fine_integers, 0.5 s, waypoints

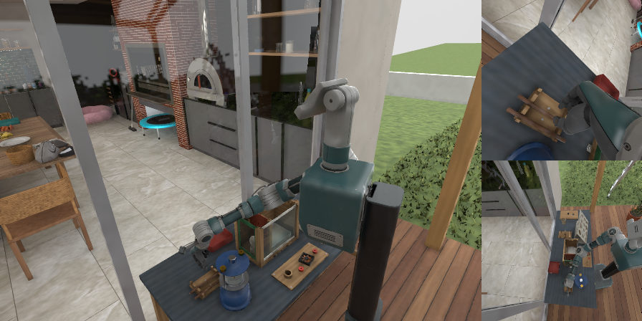R 552 101 855, -33 2 -94, 92 -24 -32, 8, tips 15 31 125, 15 63 126, 7 44 75, -10 40 66, -22 39 59. Base. Camera -125 744 1803, 51 -75 -43, -84 -55 -5
55180,10116,85466,-22825,-17862,3672,804,1520,3062,12471,1507,6342,12575,654,4389,7460,-964,4005,6567,-2174,3885,5920,0,0,0

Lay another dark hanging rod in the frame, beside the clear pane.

55294,10415,81388,-22472,-17567,4151,788,1536,3086,12472,1481,6326,12571,650,4393,7474,-966,4047,6589,-2132,3971,5852,-2,-4,0
